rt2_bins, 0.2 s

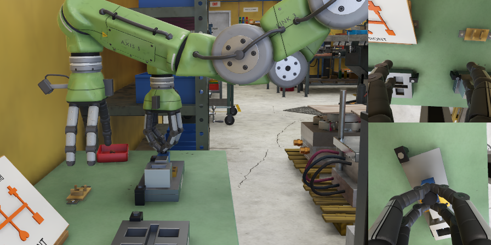R 408 -203 91, 0 0 -100, -95 31 0, 0, tips 20 -4 146, 18 6 147, -18 5 146, -18 -4 146. L 529 69 152, 0 0 -100, 0 -100 0, 126, tips 18 74 147, 18 -74 147, -18 -74 147, -18 74 147. Base. Camera 323 885 353, 3 -98 -18, -100 -3 -2

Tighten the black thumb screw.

0 128 128 128 128 129 47 255 128 128 128 128 128 128 128 128 128 128 128 128 128 128 128 128 128 128 0 128 128 128 128 128 128 128 128 128 128 128 128 128 128 128
